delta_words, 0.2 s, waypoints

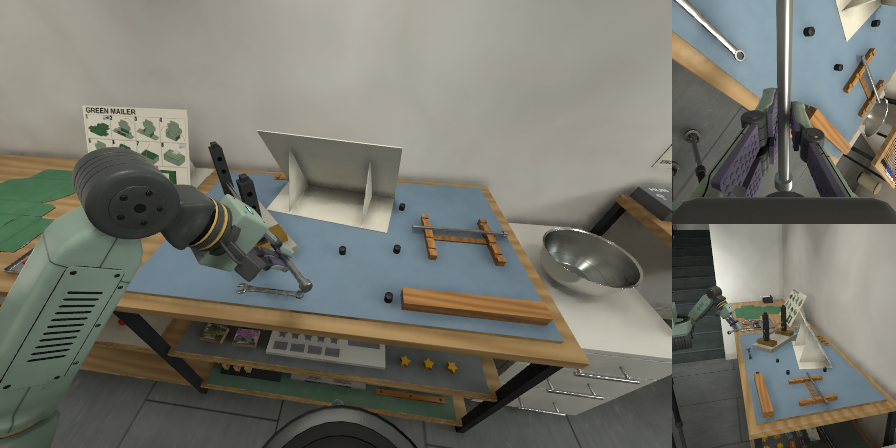R -97 336 302, 40 82 42, 66 -57 49, 10. Base. Camera 561, 0 66 75, 100 0 0

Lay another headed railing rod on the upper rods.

R right 1 down 4 away 4 tipaway 0 close 10 B500500500
